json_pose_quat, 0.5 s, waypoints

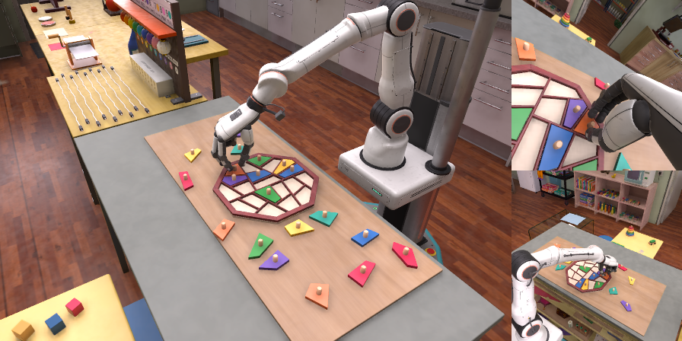R 628 -122 56, -1 -1 -100, 96 -26 0, 20, tips 21 46 177, 33 87 178, 9 88 178, -14 58 88, -31 56 80. Base. Camera 1097 796 797, -41 -69 -60, -85 52 -1
{"arm": {"position": [0.628, -0.122, 0.056], "rotation": [0.001, 0.795, 0.606, -0.006], "gripper": 0.020, "thumb": [0.021, 0.046, 0.177], "index": [0.033, 0.087, 0.178], "middle": [0.009, 0.088, 0.178], "ring": [-0.014, 0.058, 0.088], "little": [-0.031, 0.056, 0.080]}, "base": [0.000, 0.000, 0.000]}

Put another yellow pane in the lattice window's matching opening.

{"arm": {"position": [0.648, -0.165, 0.092], "rotation": [0.002, 0.813, 0.583, -0.006], "gripper": 0.025, "thumb": [0.021, 0.043, 0.177], "index": [0.033, 0.090, 0.179], "middle": [0.009, 0.090, 0.178], "ring": [-0.014, 0.057, 0.093], "little": [-0.030, 0.055, 0.084]}}
